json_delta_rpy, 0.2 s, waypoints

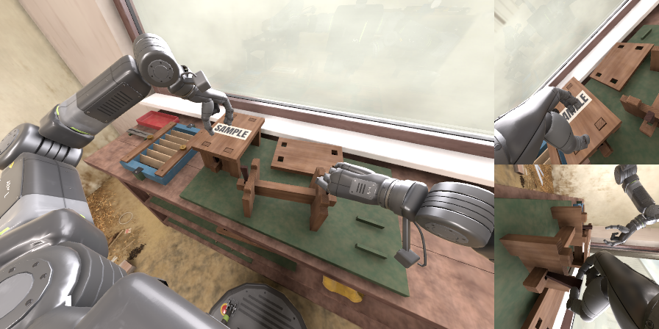R 462 -40 156, 74 22 -64, -23 97 8, 7, tips 19 31 107, 18 60 109, 6 45 63, -10 43 56, -22 42 51. L 467 306 242, -1 -3 -100, -97 23 1, 52, tips 15 -13 124, 23 -80 126, 6 -80 125, -10 -40 66, -22 -39 59. Base. Camera 123 37 526, 60 32 -73, 43 -90 -5

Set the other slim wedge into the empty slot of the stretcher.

{"right": {"position": {"x": -4.5, "y": 0.1, "z": -2.0}, "rotation": {"roll": 0.7, "pitch": -3.1, "yaw": -0.1}, "grip": 0.00, "thumb": {"thumb_x": 1.6, "thumb_y": 20.7, "thumb_z": -12.4}, "index": {"index_x": 5.4, "index_y": -22.3, "index_z": -16.6}, "middle": {"middle_x": 0.0, "middle_y": 0.1, "middle_z": 0.0}, "ring": {"ring_x": -0.4, "ring_y": -0.4, "ring_z": 0.3}, "little": {"little_x": 0.4, "little_y": 0.0, "little_z": 0.1}}, "left": {"position": {"x": -0.3, "y": -0.6, "z": 0.4}, "rotation": {"roll": -0.3, "pitch": -0.2, "yaw": 0.1}, "thumb": {"thumb_x": -0.3, "thumb_y": 0.5, "thumb_z": -0.2}, "index": {"index_x": 0.0, "index_y": 0.6, "index_z": -0.4}, "middle": {"middle_x": -0.6, "middle_y": 0.7, "middle_z": 0.1}, "ring": {"ring_x": 0.0, "ring_y": 0.0, "ring_z": -0.2}, "little": {"little_x": 0.4, "little_y": 1.1, "little_z": -1.2}}, "base": {"forward": 0.2, "left": 0.0, "turn_left": 0.0}}
